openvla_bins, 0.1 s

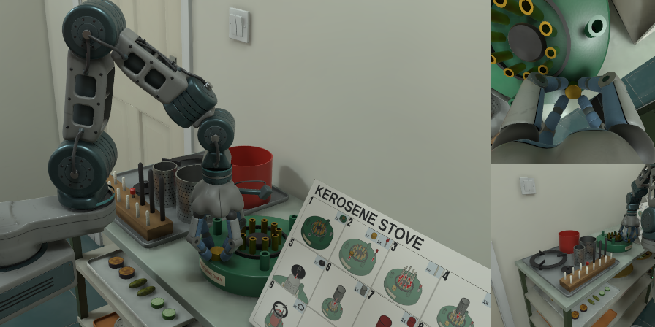R -59 176 1283, -2 92 40, -77 24 -59, 32, tips 0 -25 157, 26 0 157, 0 26 157, -26 0 157. Camera 752, 2 -92 -40

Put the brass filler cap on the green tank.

128 128 128 128 128 128 59 128 127 128 128 128 128 128 128 128 128 128 128
